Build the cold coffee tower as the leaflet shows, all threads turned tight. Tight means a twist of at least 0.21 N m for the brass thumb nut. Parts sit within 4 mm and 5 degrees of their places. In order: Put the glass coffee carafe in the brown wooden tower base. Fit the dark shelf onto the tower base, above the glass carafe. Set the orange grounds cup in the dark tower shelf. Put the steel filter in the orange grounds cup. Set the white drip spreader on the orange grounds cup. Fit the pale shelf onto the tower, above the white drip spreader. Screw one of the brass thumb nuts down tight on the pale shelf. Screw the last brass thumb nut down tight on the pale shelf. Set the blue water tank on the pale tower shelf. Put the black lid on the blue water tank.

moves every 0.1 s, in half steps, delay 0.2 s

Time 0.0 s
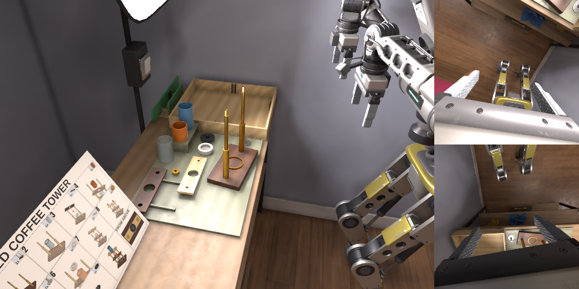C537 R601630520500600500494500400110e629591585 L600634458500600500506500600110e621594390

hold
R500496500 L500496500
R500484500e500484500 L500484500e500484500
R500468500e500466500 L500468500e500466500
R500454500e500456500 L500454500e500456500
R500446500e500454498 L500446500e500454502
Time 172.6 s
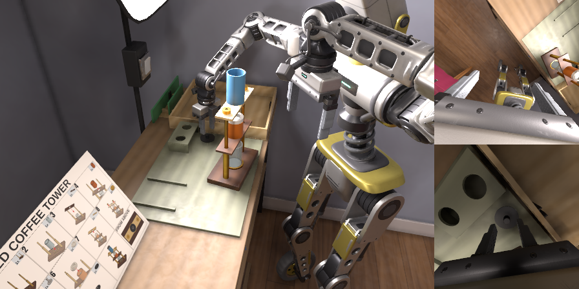C537 R489707540500600500568500573042e536614580 L549609410500600500463500593110e597567357

R500524500
hold
hold
R500500500
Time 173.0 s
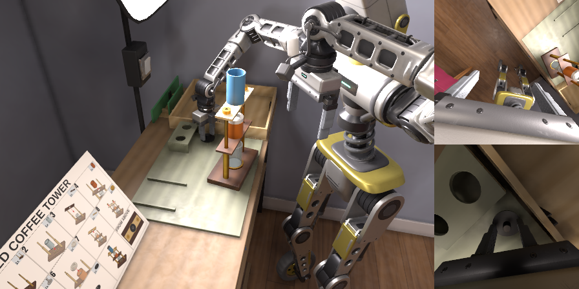C537 R489712540501600500568500573042e534615578 L549609410500600500463500593110e597567357

hold
R500500500500500500460
R500500500500500500460
R500500500500500500460
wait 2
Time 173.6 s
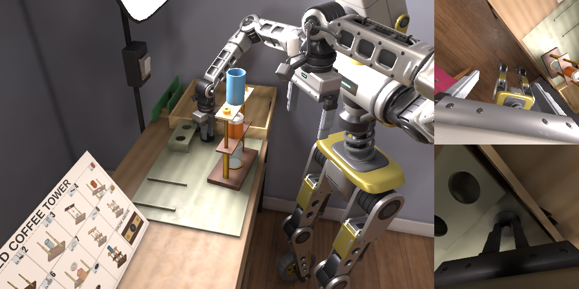C537 R489712540500600500568500573015e534615578 L549609410500600500463500593110e597567357

hold
R500488500
R500472500
R501448496
R504424489
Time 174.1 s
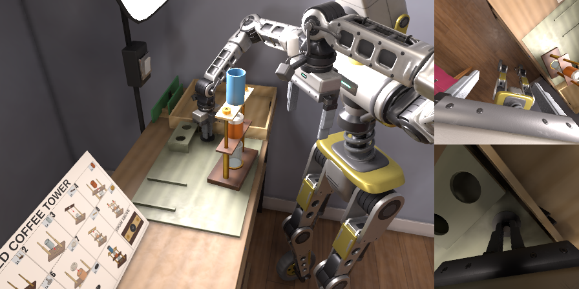C537 R489711540500600500568500573015e534615578 L549609410500600500463500593110e597567357

R511402480
R517388471
R519382466
R518380465
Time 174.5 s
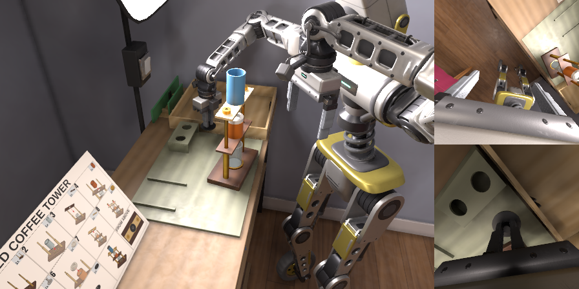C537 R491693537500600500568500573015e540613582 L549609410500600500463500593110e597567357

R520380464
R520380464
R520382464
R520382462
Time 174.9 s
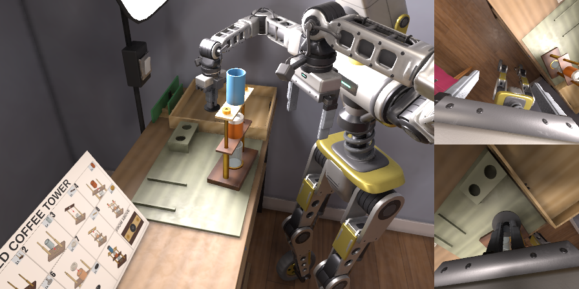C537 R496664529500600500568500573015e543610584 L549609410500600500463500593110e597567357

R520382462
R520380462e463464474
R518380465
R518380465
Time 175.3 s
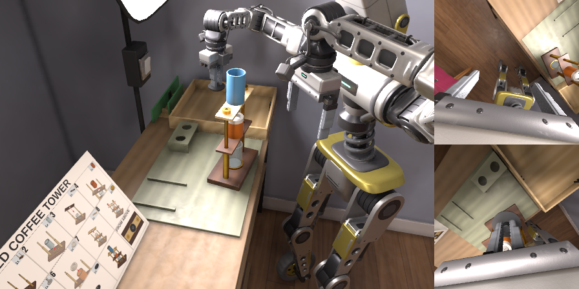C537 R500639521500600500568500573015e536605580 L549609410500600500463500593110e597566357

R523392456e461444460
R527404445500500500500e471428458
R537434431e474432456
R542466424e474448456
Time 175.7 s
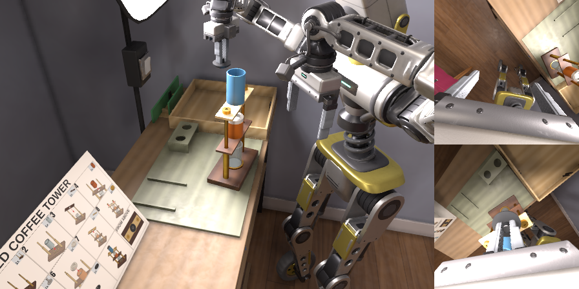C537 R505617513500600500568500573015e530597574 L549609410500600500463500593110e597566357

R536492433e477466461
R528504447
R518508465
R509504480
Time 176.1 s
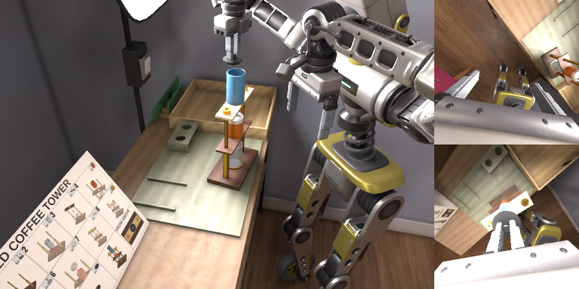C537 R513611498500600500569500573015e524584563 L549609409500600500463500593110e597567357

R503502493
hold
hold
R500500500
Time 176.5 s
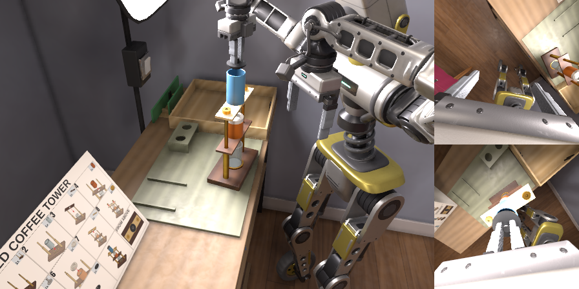C537 R515612495500600500569500573015e523583562 L549609410500600500463500593110e597567357

R500502500
R500508500506500501500
R498516500511500504500
R500522498
R500524498
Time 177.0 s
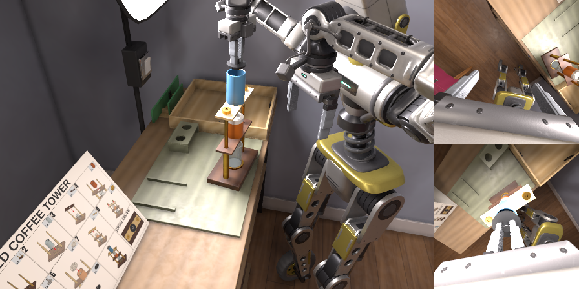C537 R515613495499600503569498573015e522583561 L549609410500600500463500593110e597567357

R500522500
R500518500
R500510500
hold
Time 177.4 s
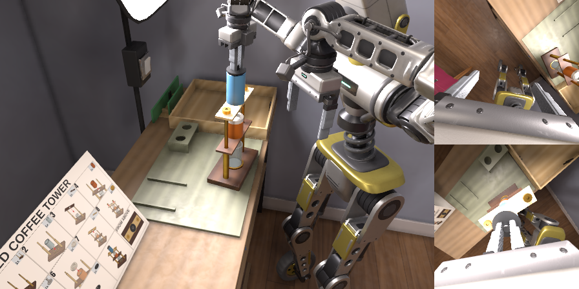C537 R515618495498600505569498573015e522584561 L549609410500600500463500593110e597567357

hold
R500502500502500500540
R500502500502500500540
R500500500500500500540
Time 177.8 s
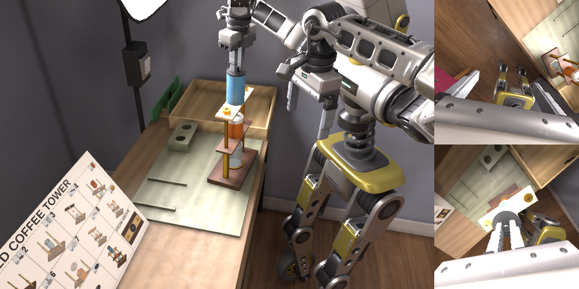C537 R515618495498600505569498573032e522585561 L549609410500600500463500593110e597567357

R500500500500500500540
R500500500500498500540
R500500500500500500519
R500500500500500500500
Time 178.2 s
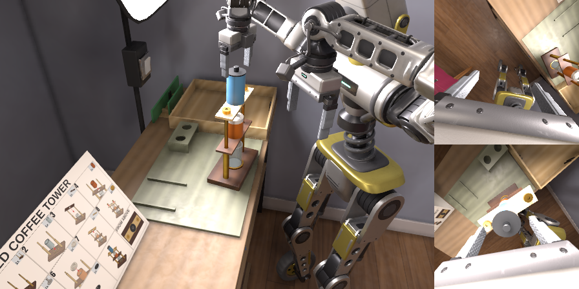C537 R515618495499600505568498573100e522585561 L549609410500600500463500593110e597567357

hold
R500498500
R500490500
R500480500
R500470500
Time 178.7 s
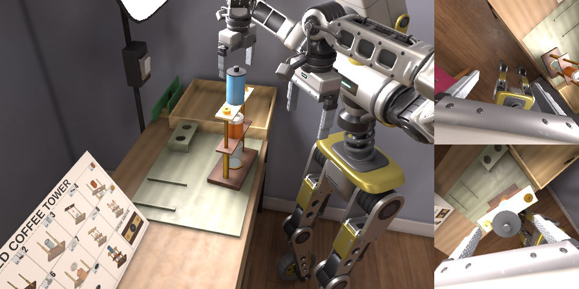C537 R515618495499600505568497573110e522584561 L549609410500600500463500593110e597567357

R500466500
R500474500e508480497
R500484500e508482499
R500492500
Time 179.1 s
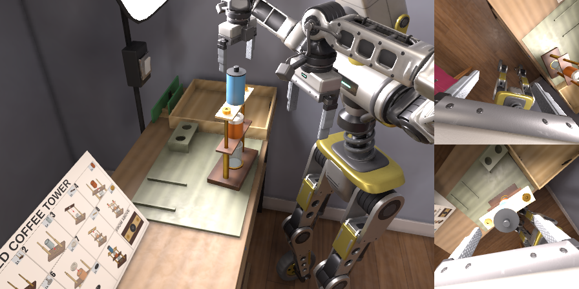C537 R515612495498600505568498573110e522581560 L549609410500600500463500593110e597567357

hold
hold
R509496503
R521490505
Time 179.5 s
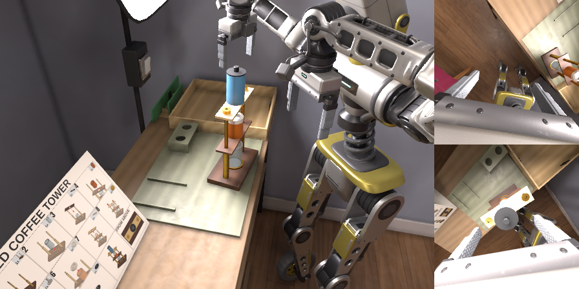C537 R515610495499600505568497573110e523580560 L549609410500600500463500593110e597566357

R542480507
R562470510
R583460513498500500500
R598454514498500498500
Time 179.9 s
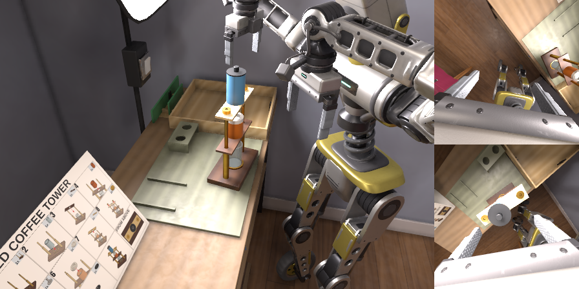C537 R523606497498600505568498573110e525578561 L549609410500600500463500593110e597566357

R604450515498500498500e536464510
R606450517498500498500
R608448517495500497500
R606448515
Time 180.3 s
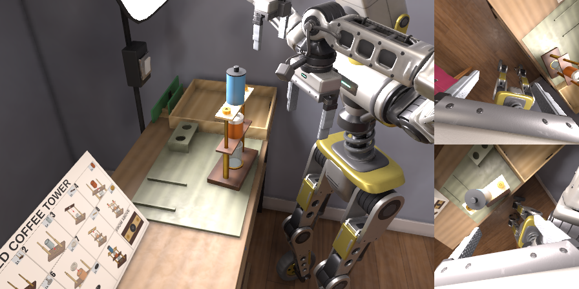C537 R544596500498600502568499573110e532571563 L549609409500600500463500593110e597567357

R600452514
R589458514498500498500
R569468511
R550476508
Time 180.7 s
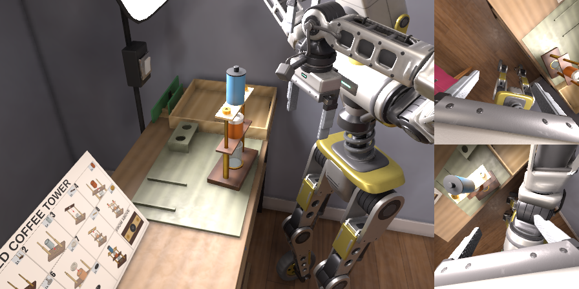C537 R566586503499600500568500573110e540563562 L549609409500600500463500593110e597567357

R531484505
R516490501
hold
R502500500
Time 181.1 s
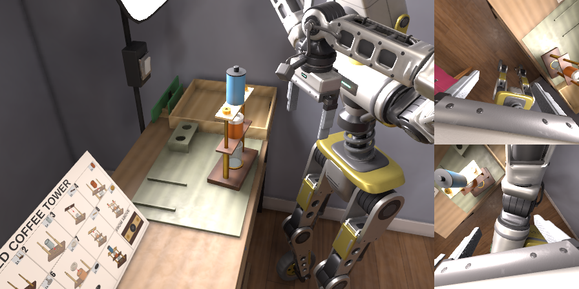C537 R573582505499600500568500573110e543560562 L549609409500600500463500593110e597567357

R500500500
hold
hold
hold
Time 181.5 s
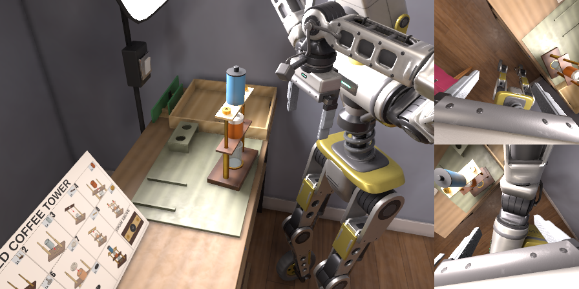C537 R573582505500600500568500573110e543560562 L549609410500600500463500593110e597567357

hold
hold
hold
hold
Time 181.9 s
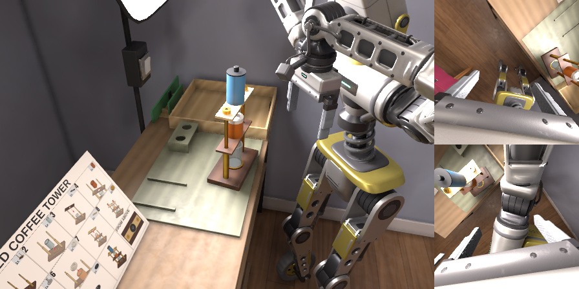C537 R573582505500600500568500573110e543560562 L549609410500600500463500593110e597567357

done
